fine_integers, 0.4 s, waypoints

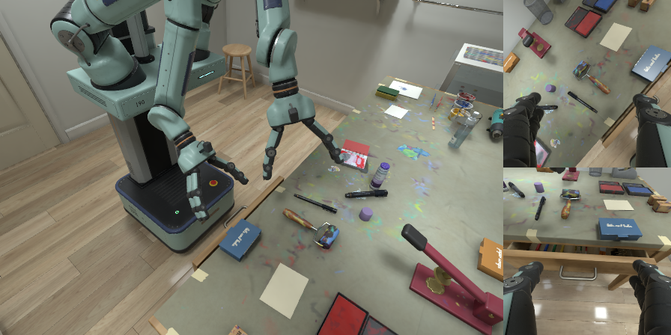R 595 -222 781, 74 -1 -67, 0 -100 1, 152, tips 0 -89 177, 15 89 178, -15 88 178. L 763 -105 923, 46 -12 -88, -68 -69 -26, 152, tips 0 92 177, 15 -91 178, -15 -91 178. Camera 956 -591 1371, -43 60 -68, 79 61 4
59476,-22168,78092,28651,-20,12668,15230,0,-8882,17699,1517,8941,17818,-1517,8837,17800,76307,-10479,92348,-27132,12078,-7381,15230,0,9217,17691,1517,-9060,17802,-1517,-9060,17802

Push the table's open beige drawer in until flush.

59670,-20316,69365,27618,-563,14542,15230,0,-9167,17683,1517,9078,17841,-1517,8976,17817,76342,-10547,92300,-27137,12073,-7344,15230,0,9206,17655,1517,-9065,17799,-1517,-9065,17799
